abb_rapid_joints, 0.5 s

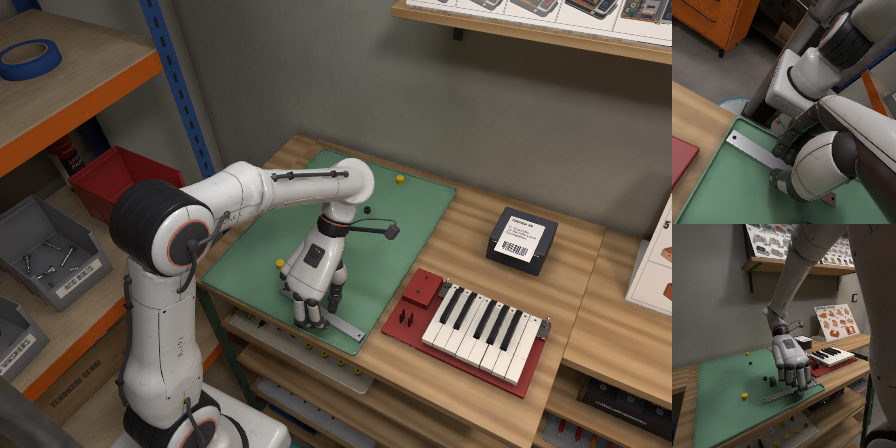R joints 9 14 111 -36 112 144, 406 -74 905, 2 0 -100, -98 18 -2, 16, tips 21 47 176, 33 84 178, 9 84 178, -14 60 80, -31 60 73. Torso joints 443. Base. Camera -86 -450 1801, 58 38 -71, 47 -88 -9
MoveAbsJ [9.3,13.5,110.8,-35.5,111.8,144.1], vmax, fine, tool0;
g_MoveTo 15.9;
Set_thumb [21.5,47.1,176.2];
Set_index [33.1,84.2,178.0];
Set_middle [9.4,84.4,178.1];
Set_ring [-13.9,59.8,80.0];
Set_little [-31.1,59.5,72.5];
Set_torso [443.2];
Set_base [0.0,0.0,0.0];

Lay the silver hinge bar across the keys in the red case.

MoveAbsJ [9.0,11.1,107.3,-42.9,120.6,135.6], vmax, fine, tool0;
g_MoveTo 0.0;
Set_thumb [24.5,71.1,168.2];
Set_index [31.3,71.4,173.8];
Set_middle [8.5,71.7,172.8];
Set_ring [-15.0,61.7,79.1];
Set_little [-30.4,59.1,72.7];
Set_base [-0.1,-0.1,0.0];
